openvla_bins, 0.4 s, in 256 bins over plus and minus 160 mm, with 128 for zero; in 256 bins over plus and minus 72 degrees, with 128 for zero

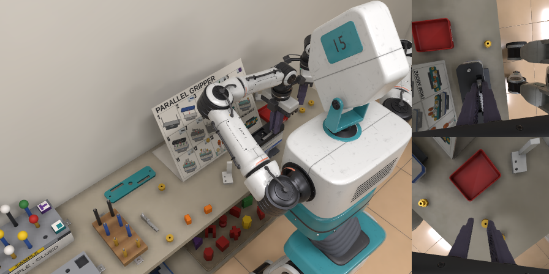R 384 -156 1665, 0 68 74, 15 -73 67, 30. L 253 -31 1508, 0 66 75, 66 56 -50, 9. Base. Camera 2070, 0 -67 -74

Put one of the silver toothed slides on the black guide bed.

128 128 128 128 128 128 59 128 128 128 128 128 128 52 128 128 128
